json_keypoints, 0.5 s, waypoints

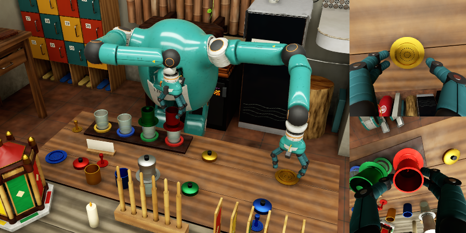R 374 104 924, 1 0 -100, 27 96 0, 48, tips 0 -33 145, 12 32 147, -12 33 147. L 459 584 807, 1 0 -100, -21 -98 0, 74, tips 0 46 145, 12 -45 147, -12 -45 147. Base. Camera 1580 525 1723, -80 -27 -54, -31 95 -2
{"right": {"points": [373.1, 104.3, 1043.5, 365.1, 71.5, 923.4, 383.4, 137.2, 923.6], "thumb": [0.0, -32.9, 145.4], "index": [11.5, 32.2, 146.9], "middle": [-11.5, 32.6, 146.9]}, "left": {"points": [458.2, 583.9, 927.5, 448.9, 538.1, 807.4, 468.8, 630.0, 807.6], "thumb": [0.0, 46.0, 145.3], "index": [11.5, -45.1, 146.8], "middle": [-11.5, -45.1, 146.7]}, "base": [0.0, 0.0, 0.000]}

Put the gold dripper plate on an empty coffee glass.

{"right": {"points": [368.3, 106.6, 1035.5, 362.4, 80.9, 915.4, 376.8, 132.6, 915.6], "thumb": [0.0, -19.2, 142.4], "index": [11.5, 21.5, 144.9], "middle": [-11.5, 21.1, 145.0]}, "left": {"points": [455.4, 584.6, 915.5, 446.1, 538.5, 795.4, 466.1, 630.9, 795.6], "thumb": [0.0, 46.3, 145.3], "index": [11.5, -45.5, 146.8], "middle": [-11.5, -45.5, 146.7]}}
